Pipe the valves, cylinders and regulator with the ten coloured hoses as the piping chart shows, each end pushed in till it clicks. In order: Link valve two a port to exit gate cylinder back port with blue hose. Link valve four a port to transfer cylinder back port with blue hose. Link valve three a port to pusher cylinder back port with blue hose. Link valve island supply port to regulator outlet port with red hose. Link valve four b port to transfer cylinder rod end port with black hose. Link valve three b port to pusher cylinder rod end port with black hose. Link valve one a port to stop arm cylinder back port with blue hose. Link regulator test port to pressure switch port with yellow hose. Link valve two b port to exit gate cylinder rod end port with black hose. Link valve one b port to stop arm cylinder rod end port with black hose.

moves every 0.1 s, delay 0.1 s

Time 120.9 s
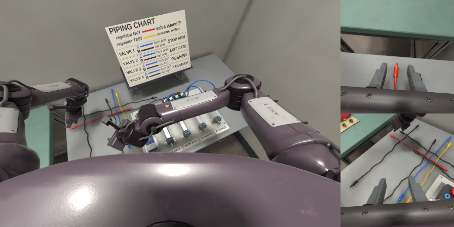C562 R436632294432570524534501594044e555575308 L347669321437572471458500591040e395565291 E500562

R503500499 L503498499500499500500
R502500499
hold
hold
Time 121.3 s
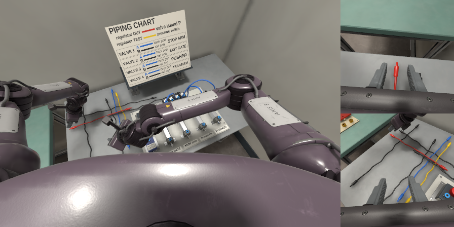C562 R437632294432569524534501594044e555575308 L347669322437572471457500590040e395565291 E500562

L499510497500501500489
L496521497500503500480e509523500
L496525497
L497523496500502500500
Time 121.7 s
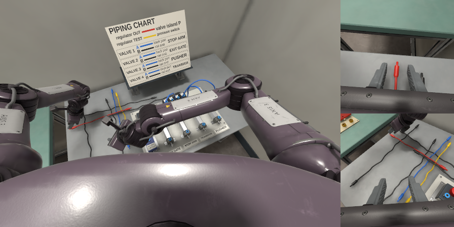C562 R437632294432569524534500594044e555575308 L346674321437572472459500591040e396569291 E500562

L499518497
L500513498
L501509499
L501505498
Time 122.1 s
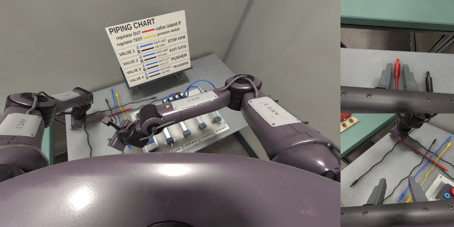C562 R437632294432570524534501594044e555575308 L345683321436572472461500592020e402578291 E500562

hold
hold
hold
L502500499500500500480
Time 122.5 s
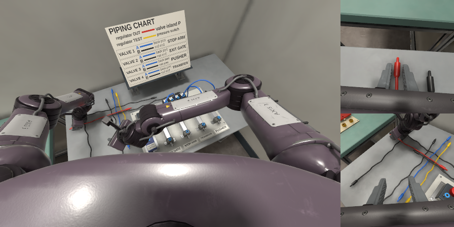C562 R436632294432569524534500594044e555575308 L345684321436572473461500592020e403579292 E500562

hold
hold
hold
hold
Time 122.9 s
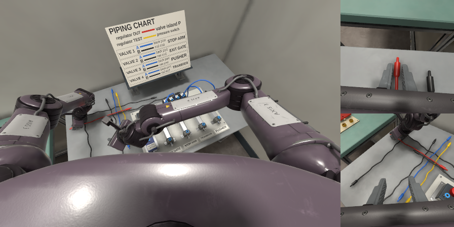C562 R436632294432569524534501594044e555575309 L345684321436572472461500592012e403580292 E500562

L501500498
hold
hold
R501499499
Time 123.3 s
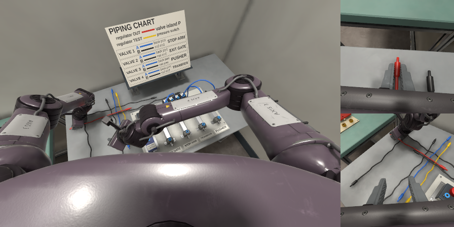C562 R436632294432569524534501594044e555575308 L345684321436572472460500592011e403580292 E500562

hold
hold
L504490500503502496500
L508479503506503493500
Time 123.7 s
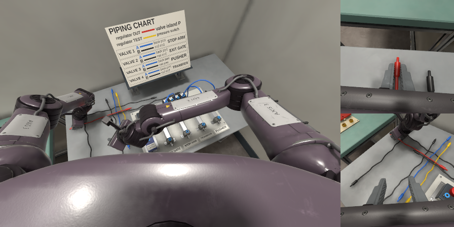C562 R436632294432569524534501594044e555575308 L345684321436572473461500592011e403580292 E500562

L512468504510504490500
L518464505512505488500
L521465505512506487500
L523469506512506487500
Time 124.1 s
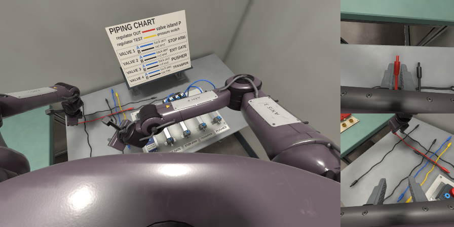C562 R437632294432569524534500594044e555575308 L351671324447584489467491594013e385561281 E500562

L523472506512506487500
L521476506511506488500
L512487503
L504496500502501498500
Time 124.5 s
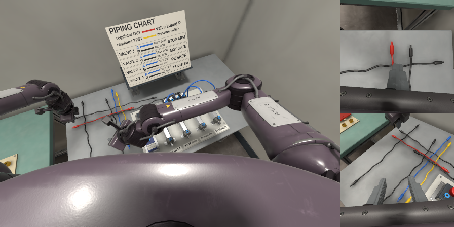C562 R437632294432569524534501594044e555575309 L360660327462592508473481594000e374552263 E500562

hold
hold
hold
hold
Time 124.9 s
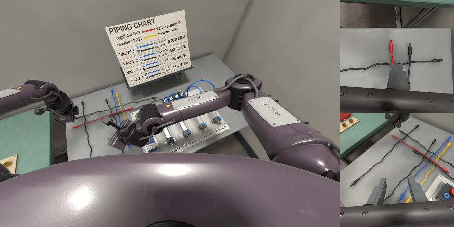C562 R437632294432570524534501594044e555575308 L360660327463593509473480594000e374552261 E500562

L499501498498499503510
L496504498495497506516
L493507497492495508500
L491509496490494510527
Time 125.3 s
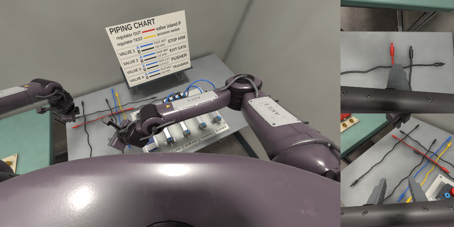C562 R437632294432569524534500594044e555575309 L359662327458591503471484594000e375553265 E500562

L491509496489493511500
L491509495489493512530
L491508495489494512500
L492507495490494511506
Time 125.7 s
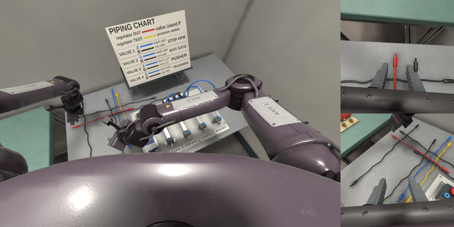C562 R437632294432570524534501594044e555575308 L354667325444581483464494593038e384558280 E500562

L494505496492495508500
L496503497494497506500
L499501498
hold
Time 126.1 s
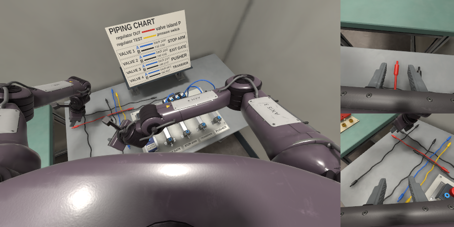C562 R437632294432570524534501594044e555575308 L351669324437572471458500591042e395567290 E500562

hold
L497510497500501500487
L493521496500502500478
L494524496500503500500
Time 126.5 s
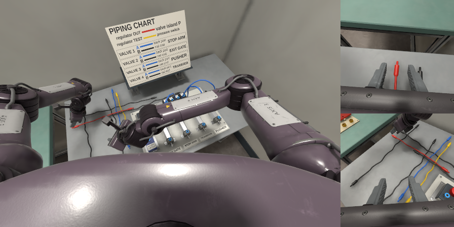C562 R437632294432569524534500594044e555575308 L350673323437572471459500591042e396569291 E500562

L495522497501503500500
L498518497
L500514497
L502509499
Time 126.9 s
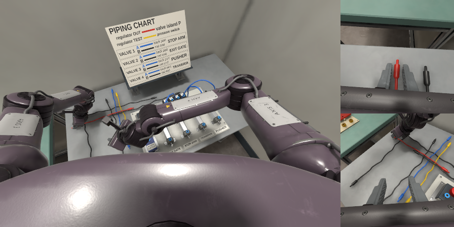C562 R437632294432570524534501594044e555575308 L348682322436572474462500592020e401576291 E500562

L501504499
L501501499
hold
hold
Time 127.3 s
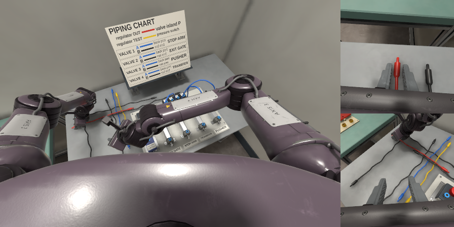C562 R436632294432569524534500594044e555575308 L347684323436572474462500592020e403579292 E500562

L501500498500500500480
hold
hold
hold
hold
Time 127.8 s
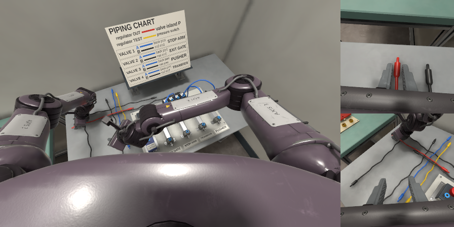C562 R436632294432569524534501594044e555575308 L348684323436572473462500592012e403580292 E500562

hold
hold
hold
L504490500503502497500
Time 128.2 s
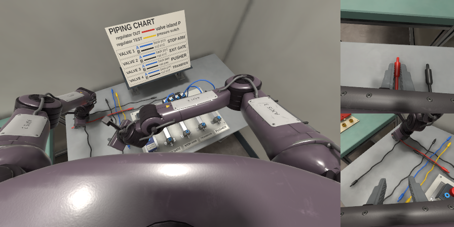C562 R436632294432569524534501594044e555575308 L347684323436572473462500592011e403580292 E500562

L508479503506503493500
L512468504509504490500e458455479
L517465504511505488500e459456470
L521466505512506487500e464463464
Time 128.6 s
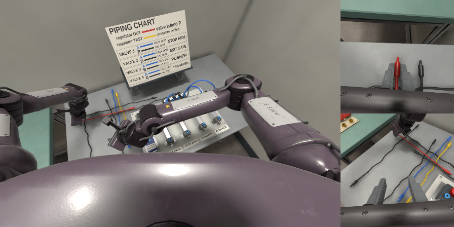C562 R437632294432570524534501594044e555575308 L352675324443581485466494594011e391567286 E500562

L522469505512506487500
L522471506512506487500
L522473506513507487500
L522473506513507487500
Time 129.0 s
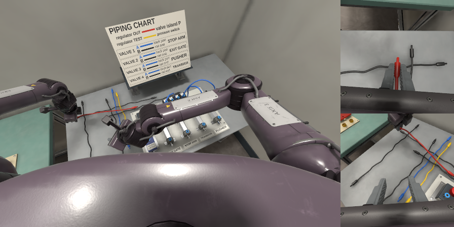C562 R437632294432569524534501594044e555575309 L361662328460591505473482595011e376553268 E500562

L522472506512506487500
L523472505512506487500
L523472505512506486500
L523472505512506486500
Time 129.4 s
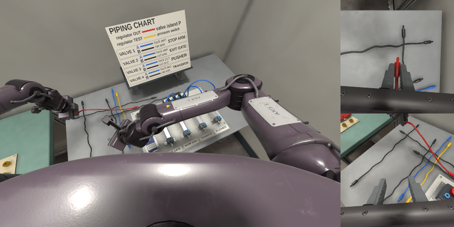C562 R437632294432569524534501594044e556575309 L371650331479594526477469592011e371550249 E500562

L523472505512507487500
L523472505513507487500
L522471505513506487500
L522471504512506487500
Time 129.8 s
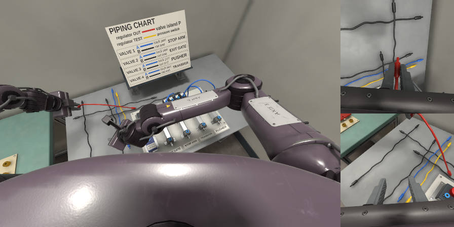C562 R437632294432569524534501594044e556575309 L379640333498591542479458588011e370550234 E500562

L523470504512506487500
L523470504512506486500e504506480
L523470504512507486500
L523470504512507487500
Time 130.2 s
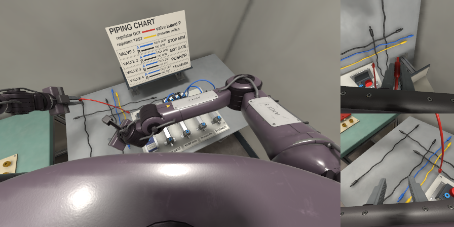C562 R437632294432569524534501594044e555575309 L389626336523578559477446581011e372551223 E500562

L523470503512507487500
L522469503513506487500
L521470503512506487500
L517476502509505490500
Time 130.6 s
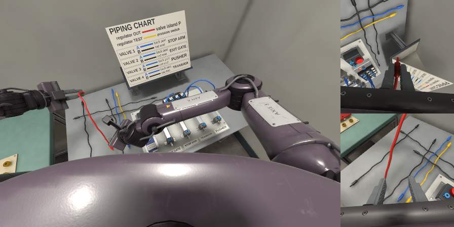C562 R437632294432569524534501594044e556575309 L399613338542559569473436572011e374553216 E500562

L512484501506503493500
L506492500
L502496499501500499500
hold
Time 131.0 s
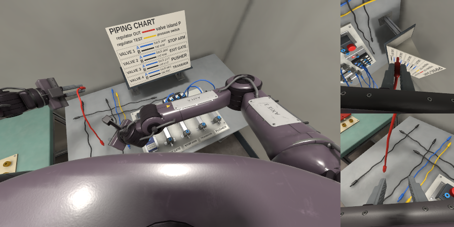C562 R437632294432570524534501594044e556575309 L403607339550550571470433568011e374554214 E500562

hold
hold
hold
hold
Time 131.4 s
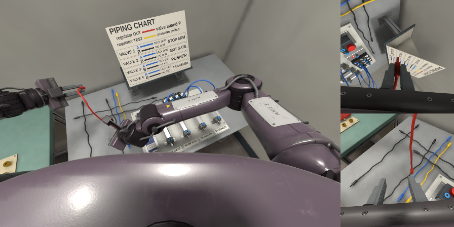C562 R437632294432569524534501594044e556575309 L403607339550550571470433568011e374554214 E500562

hold
hold
hold
hold
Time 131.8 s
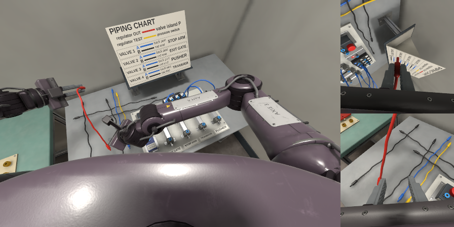C562 R437632294432569524534501594044e556575309 L403607339550550571470433568011e374554214 E500562

L502499499
hold
hold
hold
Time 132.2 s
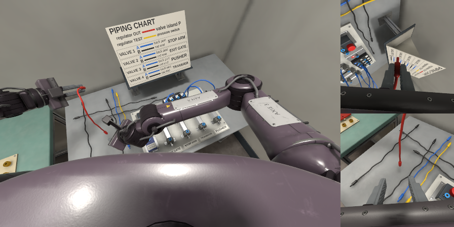C562 R437632294432569524534501594044e556575309 L403607339550550571470433568011e374554214 E500562

hold
hold
hold
hold
